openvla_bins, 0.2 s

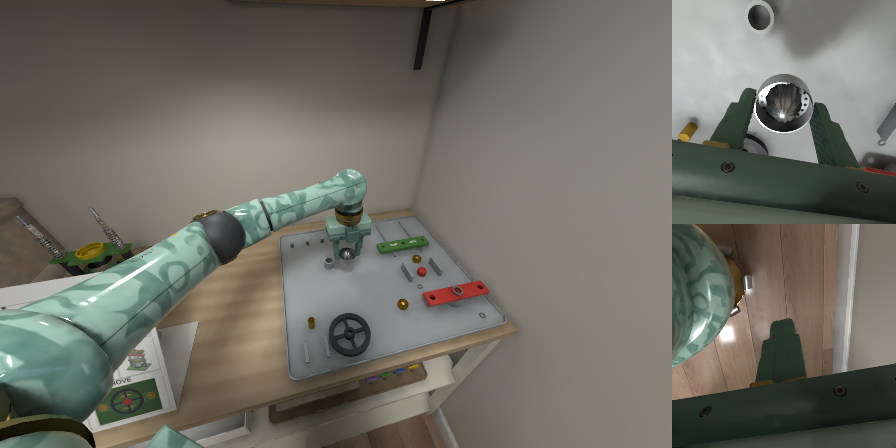R 304 808 508, 11 67 73, 91 -36 19, 0. L 32 81 646, 0 79 62, 97 -16 20, 52. Base. Head 20 38. Camera 1415, 0 -79 -61

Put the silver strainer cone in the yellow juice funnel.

128 128 128 128 128 128 0 95 110 128 128 128 128 114 128 128 128 128 128
